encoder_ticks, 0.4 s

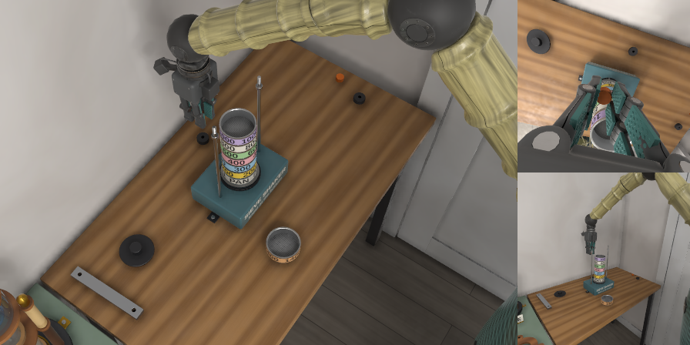R joints 140 6 -7 87 -1 -52 9, 830 -345 289, 1 -1 -100, -30 -95 0, 18. Torso joints 608. Camera 444 425 1458, 16 -49 -86, -95 -32 0
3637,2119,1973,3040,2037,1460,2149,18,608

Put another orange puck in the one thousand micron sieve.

3714,2128,1954,3159,2025,1502,2134,11,608
